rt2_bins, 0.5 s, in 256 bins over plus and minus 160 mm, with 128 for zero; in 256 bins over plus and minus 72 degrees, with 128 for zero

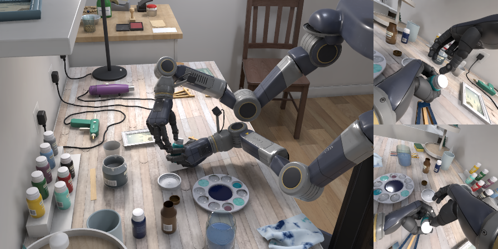R 573 -125 97, -27 19 -94, 58 82 0, 44, tips 11 15 125, 24 74 126, 6 73 125, -10 40 66, -22 39 60. L 575 -155 34, 76 -50 -41, -58 -80 -11, 13, tips 8 -24 123, 23 -50 122, 4 -54 125, -10 -44 56, -22 -42 51. Camera 693 848 768, -14 -84 -53, -99 16 2

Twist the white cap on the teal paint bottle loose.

0 124 116 128 129 128 93 92 133 140 130 128 128 128 128 128 128 128 128 128 128 128 128 127 130 127 127 128 128 147 132 139 129 129 112 130 130 109 129 128 130 132 128 129 131
